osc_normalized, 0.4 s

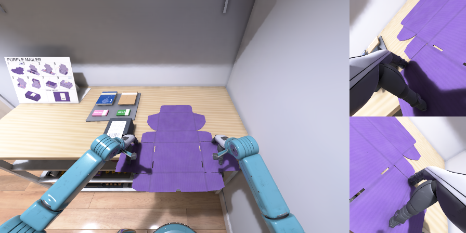R 459 -209 818, -4 0 -100, 100 4 -4, 96, tips 15 -12 123, 21 106 124, 4 105 125. L 459 209 817, -4 0 -100, -100 5 4, 96, tips 15 12 123, 21 -106 124, 5 -106 125. Base. Head 0 46. Camera 137 0 1397, 70 0 -72, 0 -100 0

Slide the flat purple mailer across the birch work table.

[0.002, 0.006, 0.005, -0.004, 0.001, 0.009, -1.00, 0.000, 0.000, 0.000, 0.000, 0.000, 0.000, 0.000, 0.000, 0.000, 0.002, 0.008, 0.010, -0.002, -0.004, -0.003, -1.00, 0.000, 0.000, 0.000, 0.000, 0.008, 0.003, -0.006, 0.005, -0.001, 0.000, 0.000, 0.000, 0.000, 0.000]
